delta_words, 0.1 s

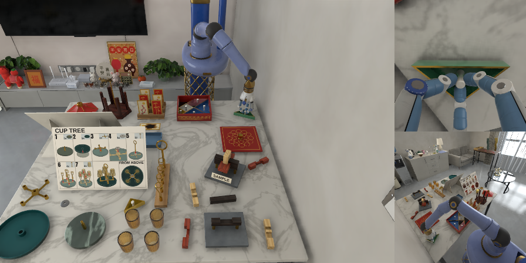R 313 990 1382, 1 100 -1, -62 1 79, 9, tips 0 -13 146, 12 7 146, -9 5 146. Base. Camera 1027, 0 64 77, 100 0 0

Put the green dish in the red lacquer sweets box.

R up 8 close 9t500508496i489493494m511494494 B500500500
